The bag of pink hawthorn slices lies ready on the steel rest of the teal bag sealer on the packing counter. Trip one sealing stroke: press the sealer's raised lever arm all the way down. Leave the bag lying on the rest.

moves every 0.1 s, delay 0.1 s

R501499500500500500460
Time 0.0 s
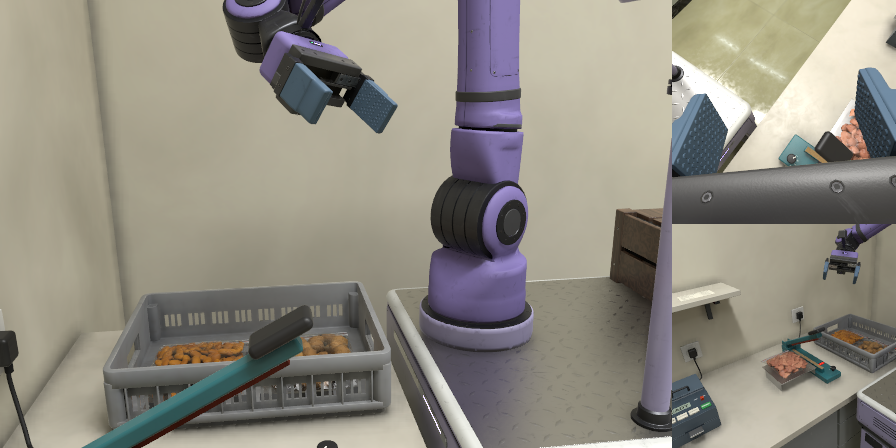C515 R508514417556550434433481428094e559446501

R500501499501501502460
R497505498503502504460
R494510496506503507460
R491514493508504510460
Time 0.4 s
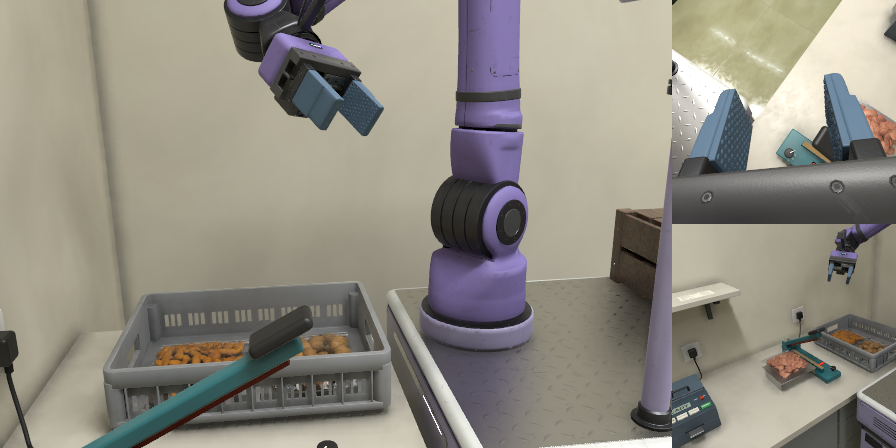C515 R506517416551557435432480429033e559446501

R490516492510505512467
R489517492511506513500
R489517492511506513500
R488517492510506513500
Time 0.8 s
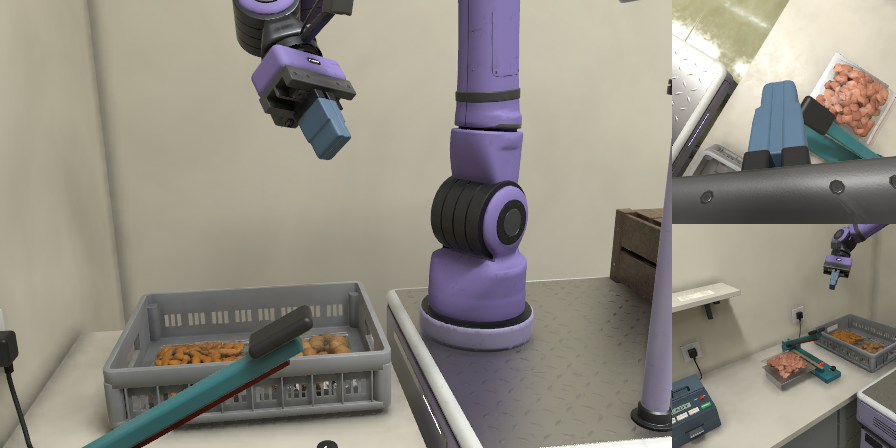C515 R501524413534574442430478432000e559446500

R488517492510506513500
R488517493511506513500
R488517493511506514500
R487517493510506514500
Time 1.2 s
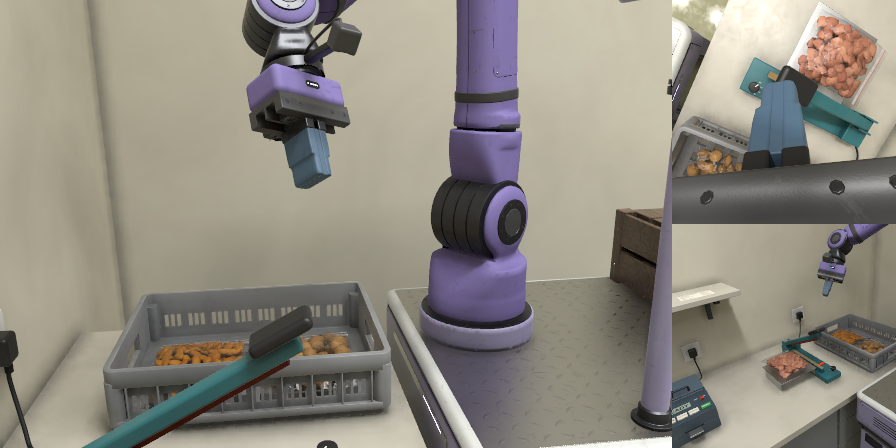C515 R495532409512587452429474434000e557446497

R488516494510506513500
R489516494511506513500
R489516495510506513500
R490514496509505512500
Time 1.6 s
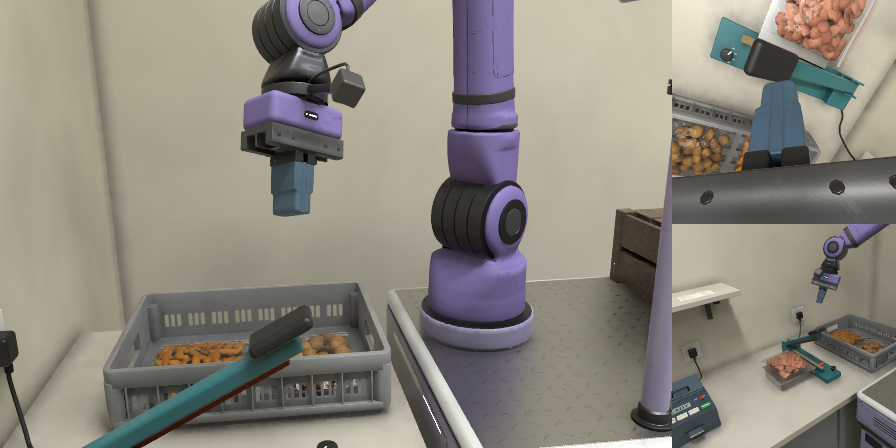C515 R490540406491593466429470436000e554446493

R493511498507504509500
R495508498505503507500
R498504499503502504500
R500501500
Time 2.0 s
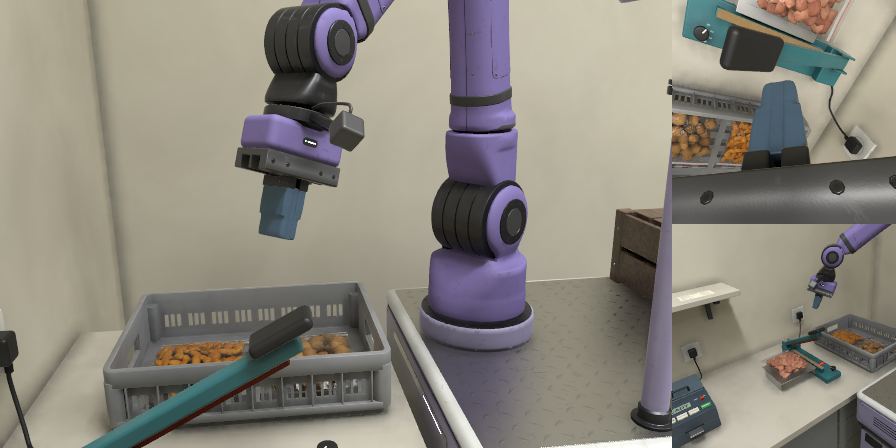C515 R487544405479594474430467437000e551446490

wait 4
R502499500
hold
R502499501
hold
hold
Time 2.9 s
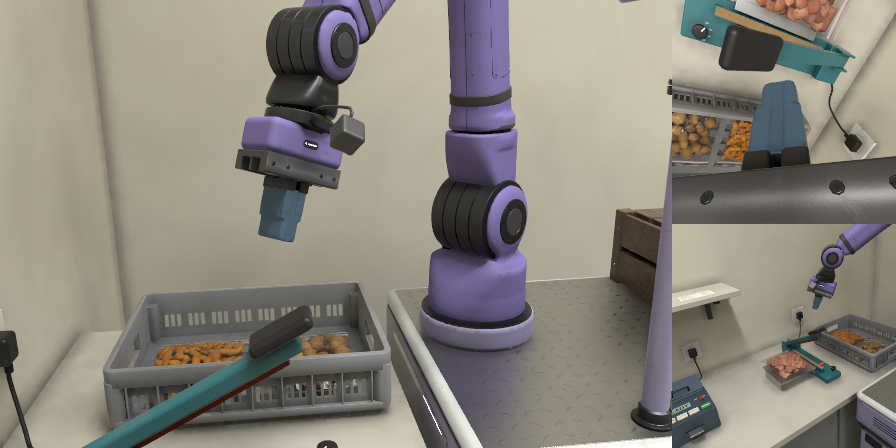C515 R487544406479594474429467437000e551446490

R501500500
R498509499
R494521499
R492531498
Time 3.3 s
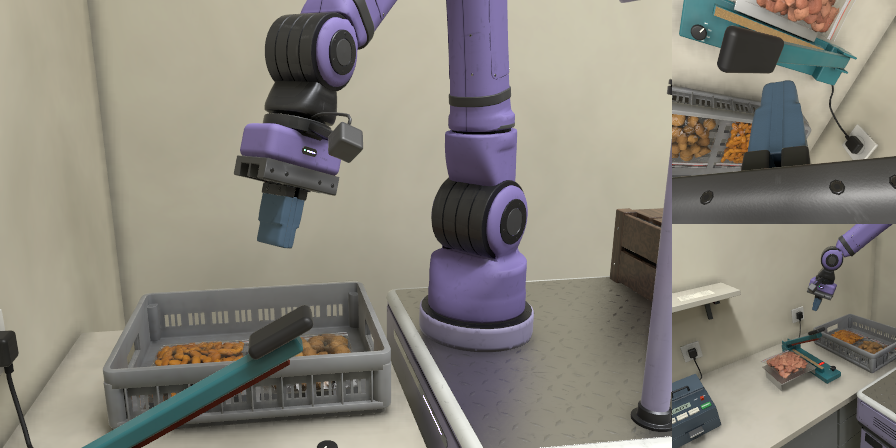C515 R485548405479594474429467437000e549447488

R493537498
R497535499
R503530500
R507522500
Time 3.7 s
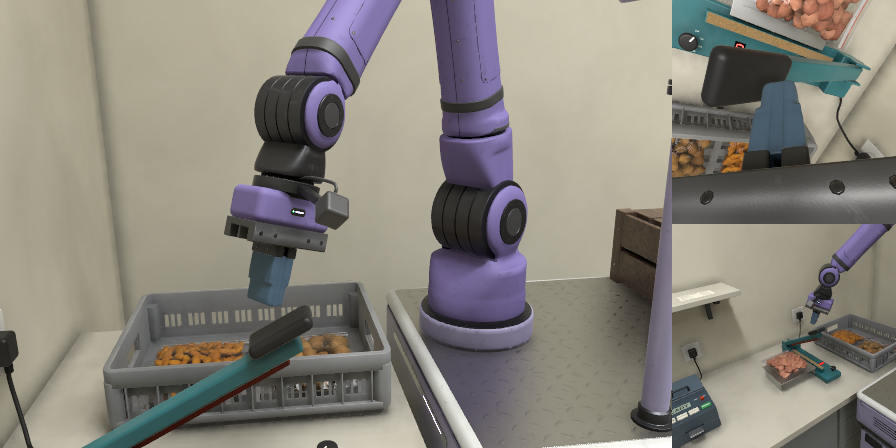C515 R484564404479594474429467437000e540449480

R510519501500499499500
R514522502
R516528502
R516531502500500499500
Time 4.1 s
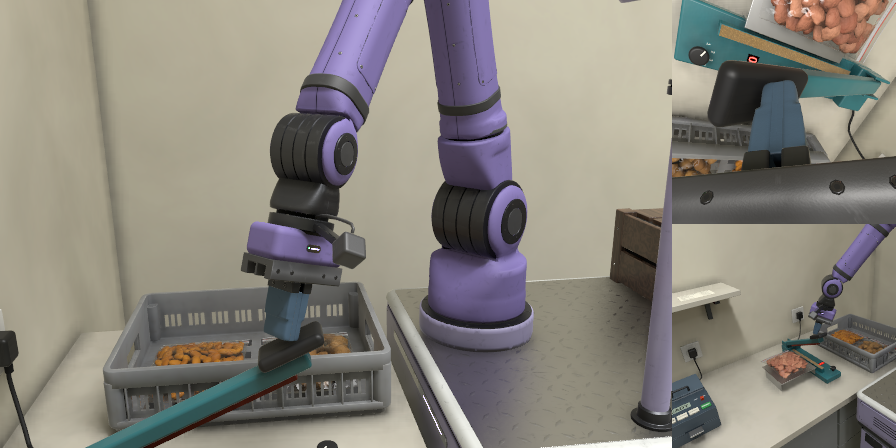C515 R489574405480594473430467437000e537450476

R515532502
R514535502
R512535502
R509534502
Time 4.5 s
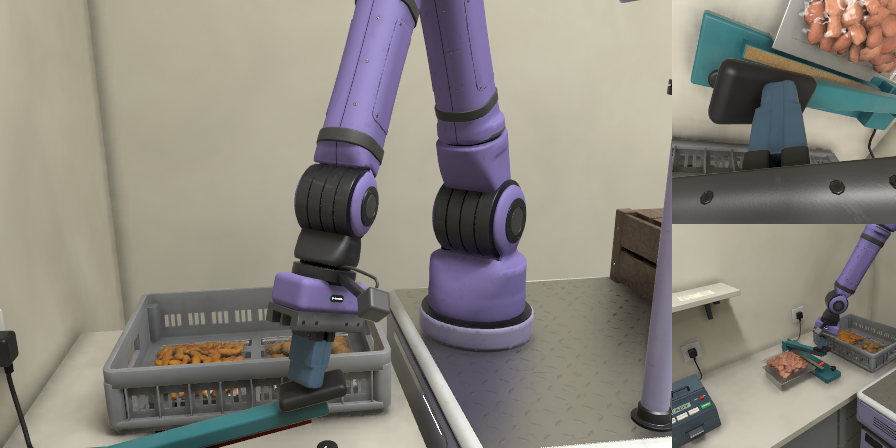C515 R494588405481594473429467438000e533454466

R507532502500499499500
R505526502
R503518502
R502512502501500500500
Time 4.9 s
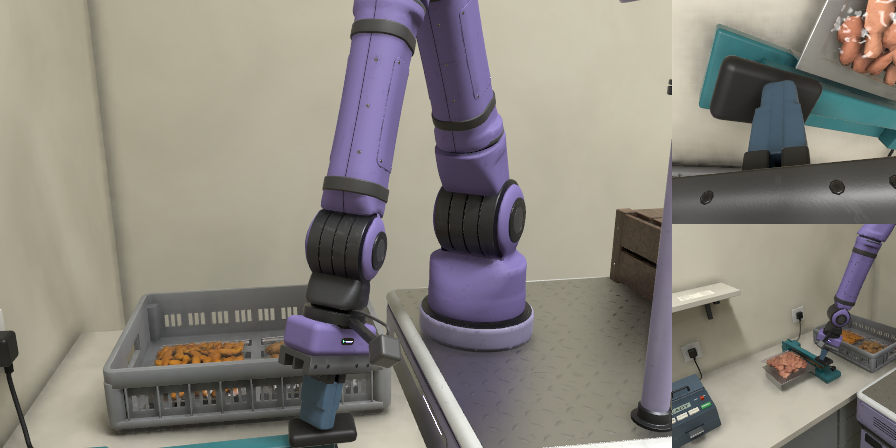C515 R495598406481594472429467437000e530458457

R502511502
R502511501
R502513501
R502514501
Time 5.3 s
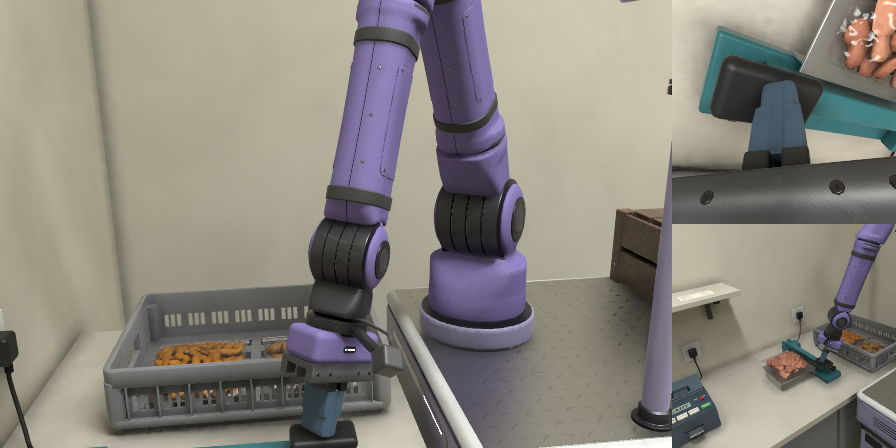C515 R496599406480594472430467437000e531459454

hold
hold
R501504502
R500492501
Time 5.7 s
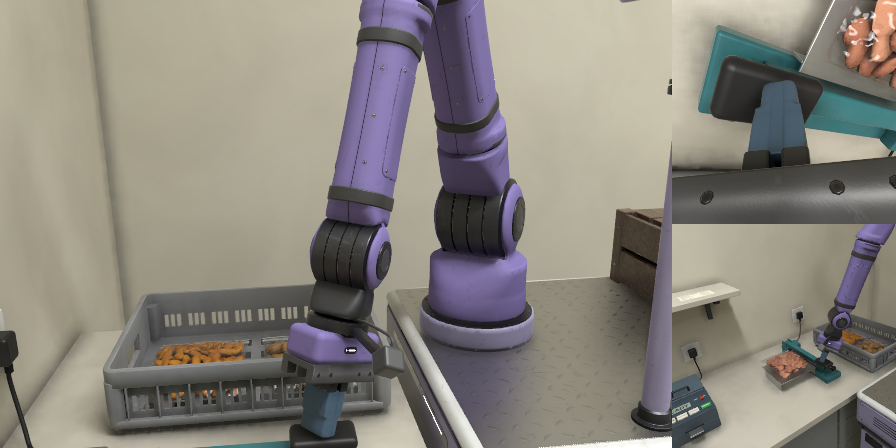C515 R496599406480594473430467437000e531459454

R498477501
R495466501
R492462500
R490461500
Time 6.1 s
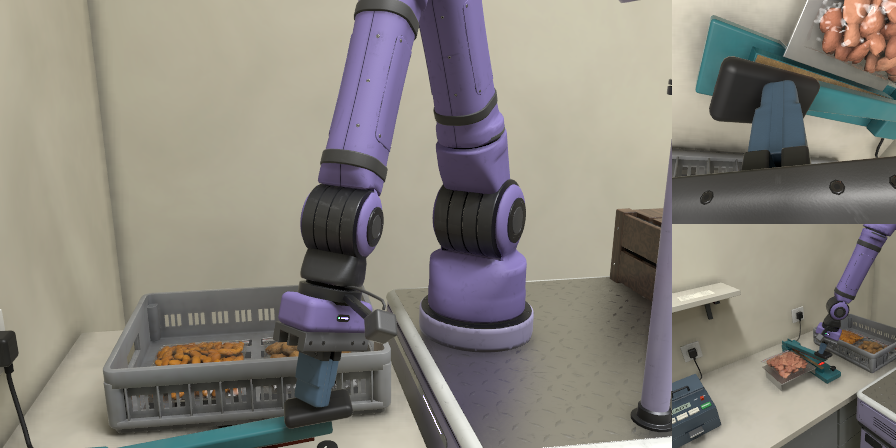C515 R493586405481594473429468437000e534453468

R487463500500501501500
R485463499
R485467499501500501500
R486471499501500501500
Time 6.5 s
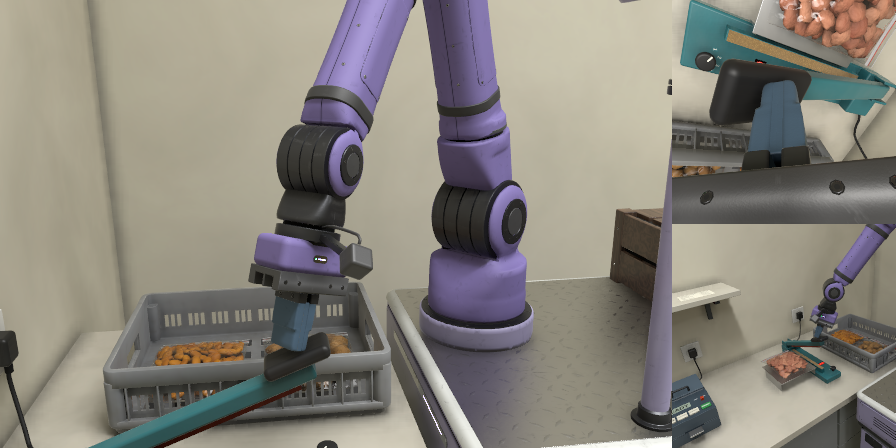C515 R487570405481594473429468437000e538450478

R489473500
R492470501500501501540
R497464502500500501540
R501460504500500501540
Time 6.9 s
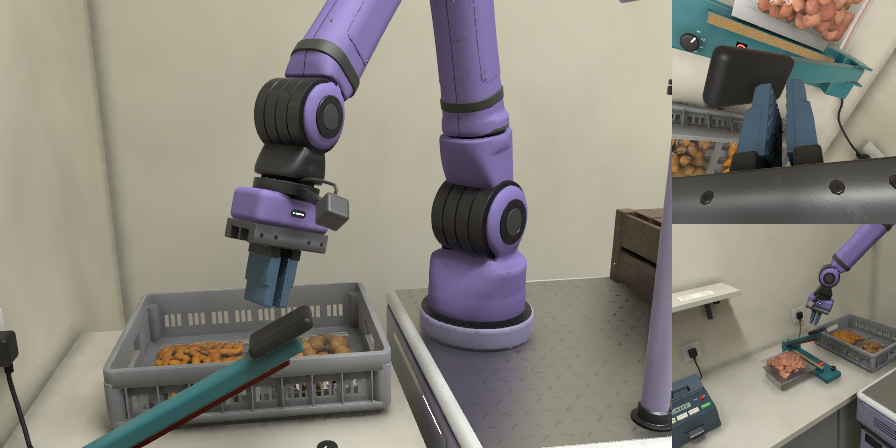C515 R483557405480594474429467437030e543448483

R504459505500500500540
R506462506500500500540
R506470505500500500525
R504480503
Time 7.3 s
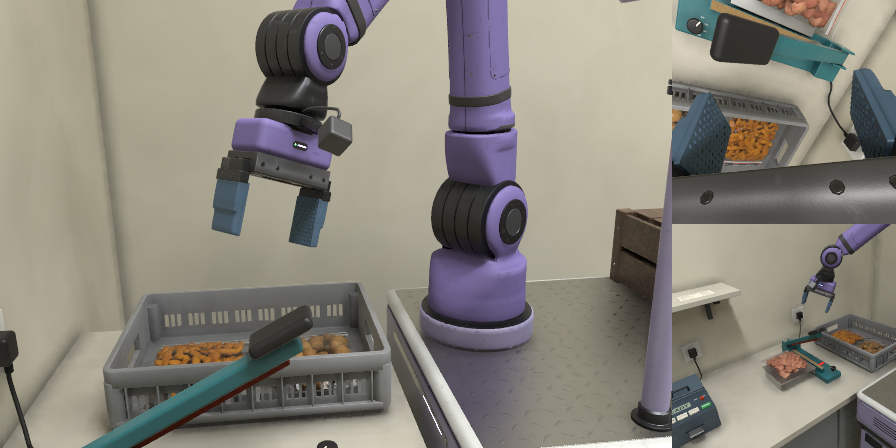C515 R485542407480594474429467437094e552446491

R502490501
hold
R501499500
hold
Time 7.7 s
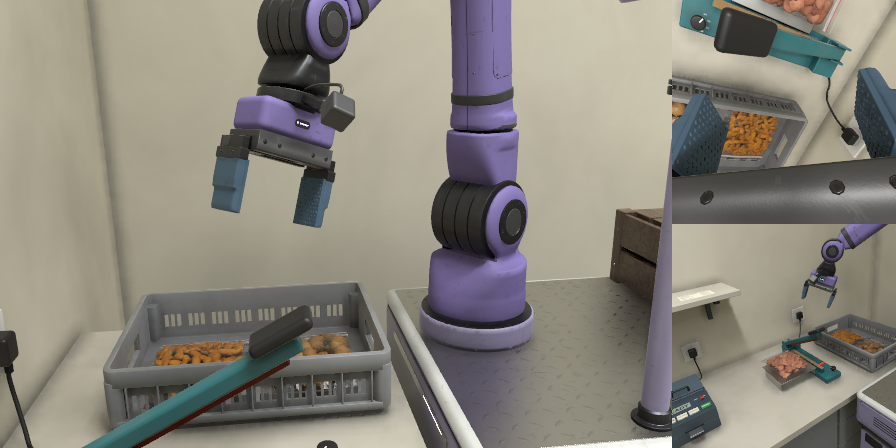C515 R485539408480594474429467437094e553446492

hold
hold
hold
hold
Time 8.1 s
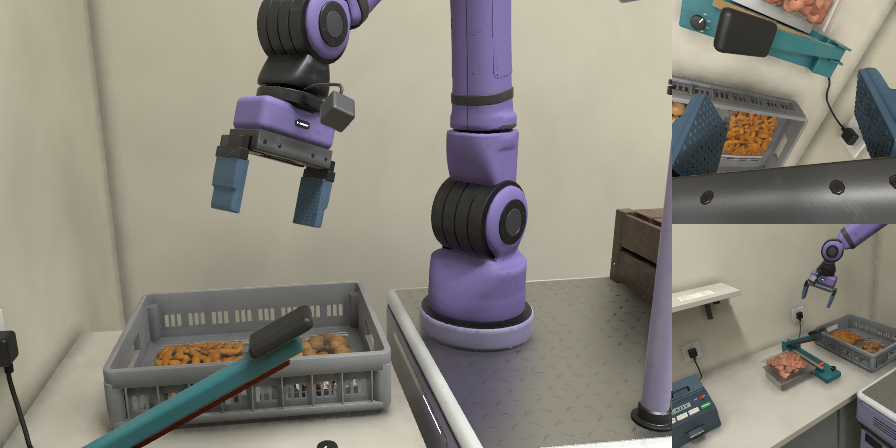C515 R485539408480594474429467437094e553446492

hold
hold
hold
hold
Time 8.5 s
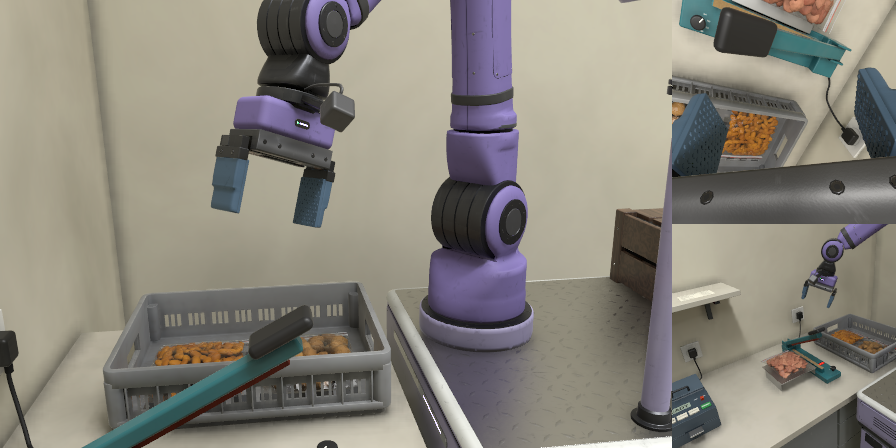C515 R485539408480594474429467437094e553446492

done
